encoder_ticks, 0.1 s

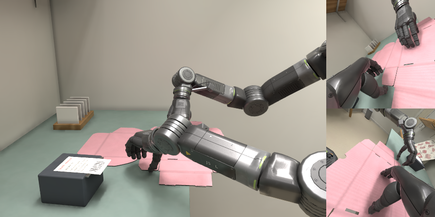R joints 54 15 -25 72 66 -95 -61, 549 -103 815, 1 2 -100, 1 100 2, 96, tips 16 -12 123, 21 104 125, 5 106 124, -13 107 122, -28 104 102. L joints 56 32 -47 76 82 -45 -33, 635 115 826, 23 -30 -93, -58 72 -38, 40, tips 15 -19 124, 21 -74 126, 4 -74 125, -12 -75 122, -27 -77 109. Torso joints 232. Base. Camera 472 853 1200, 15 -95 -28, -99 -15 -1
2663,2218,1760,2872,2801,962,1354,96,16,-12,123,21,104,125,5,106,124,-13,107,122,-28,104,102,2689,2414,1513,2909,2981,1540,1670,40,15,-19,124,21,-74,126,4,-74,125,-12,-75,122,-27,-77,109,232,0,0,2048

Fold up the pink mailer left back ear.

2664,2216,1748,2864,2787,962,1357,96,15,-13,123,21,106,124,3,107,126,-13,107,122,-28,105,103,2691,2404,1509,2903,2972,1543,1676,40,15,-19,124,21,-74,126,4,-73,125,-12,-75,122,-27,-76,109,231,0,0,2048
